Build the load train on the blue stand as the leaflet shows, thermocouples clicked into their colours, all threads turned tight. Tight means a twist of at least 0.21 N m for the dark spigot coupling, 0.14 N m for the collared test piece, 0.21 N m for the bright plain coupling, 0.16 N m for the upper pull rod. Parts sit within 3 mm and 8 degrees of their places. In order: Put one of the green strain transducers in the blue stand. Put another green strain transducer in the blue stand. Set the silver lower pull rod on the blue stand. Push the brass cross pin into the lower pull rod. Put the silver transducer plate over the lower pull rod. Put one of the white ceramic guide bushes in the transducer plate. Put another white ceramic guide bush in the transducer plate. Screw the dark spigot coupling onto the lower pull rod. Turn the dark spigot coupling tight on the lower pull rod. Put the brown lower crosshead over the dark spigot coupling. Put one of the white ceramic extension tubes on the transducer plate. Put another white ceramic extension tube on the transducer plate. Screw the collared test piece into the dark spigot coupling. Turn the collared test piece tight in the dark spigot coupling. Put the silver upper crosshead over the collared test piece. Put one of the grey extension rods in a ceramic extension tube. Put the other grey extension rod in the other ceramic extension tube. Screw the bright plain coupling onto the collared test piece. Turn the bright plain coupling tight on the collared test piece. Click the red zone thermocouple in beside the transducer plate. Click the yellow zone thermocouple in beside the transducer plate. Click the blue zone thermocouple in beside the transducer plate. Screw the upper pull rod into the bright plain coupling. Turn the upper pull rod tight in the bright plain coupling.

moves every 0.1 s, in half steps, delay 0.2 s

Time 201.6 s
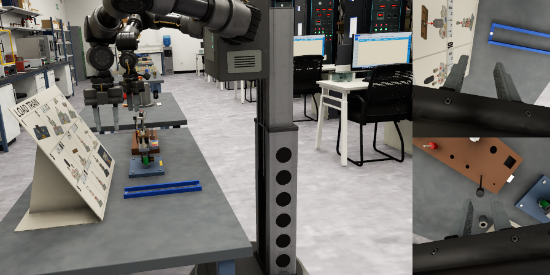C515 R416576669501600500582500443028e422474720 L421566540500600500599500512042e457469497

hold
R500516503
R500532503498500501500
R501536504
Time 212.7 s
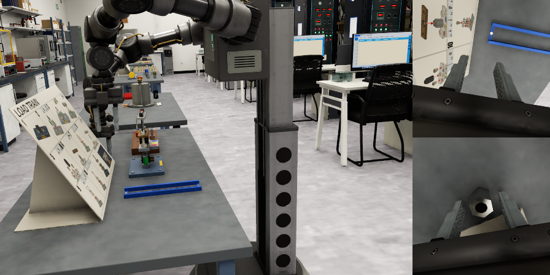C515 R384616638500600500600500490054e415508676 L422566539500600500599500512042e457469497

R500500500500500500460
R500500500500500500460
R500498500500500500460
R500498500500500500463
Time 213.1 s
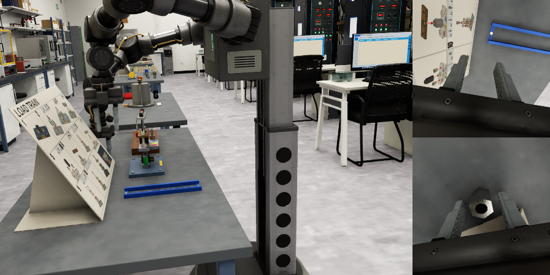C515 R384616638500600500600500490052e415508676 L422566539500600500599500512042e457469497

hold
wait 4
R504482502500496500500
R509464505500486500500
R531448519500462500500
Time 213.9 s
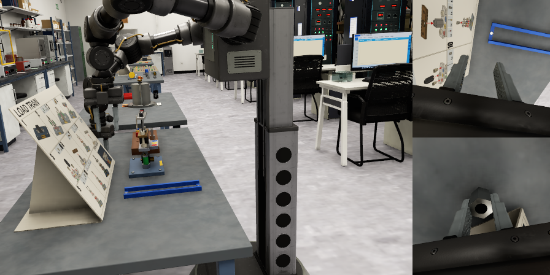C515 R384616638500600500600500490030e415508676 L422566539500600500599500512042e457469497

R555440533500436500500e491442566
R567436536500416500500e494436566
R569438535499408498500e498442558 Le500502500
R568442527500406497500e502448550
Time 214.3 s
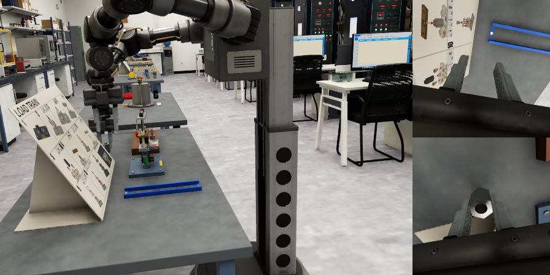C515 R390607641500600500599500516030e414499684 L421566539500600501599500512042e457469497

R563442521502404499500e503462549
R561444515500404500500e506466536
R557446511500406500500e505456522 Le499494506
R555446505500406500500e506446508
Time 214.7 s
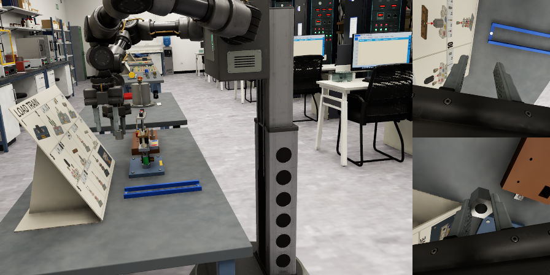C515 R402596647500600500574500568030e414488695 L422566540500600500599500512042e457469497

R553444499502404499500e506444498
R552446494502404499500e507444492
R550446488502404499500
R547446482500404500500
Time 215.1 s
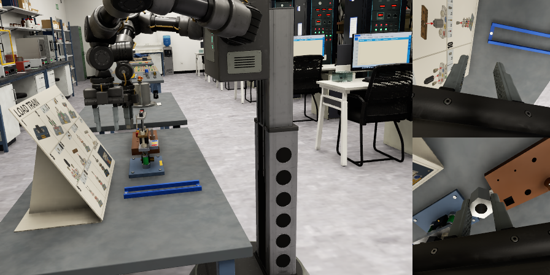C515 R414585649499600499514501599030e415478698 L422566540500600500599500512042e457468497

R545446476500404500500
R540444470500404500500e511448466
R537446463502404499500e510450461
R533448455500406497500e513450456
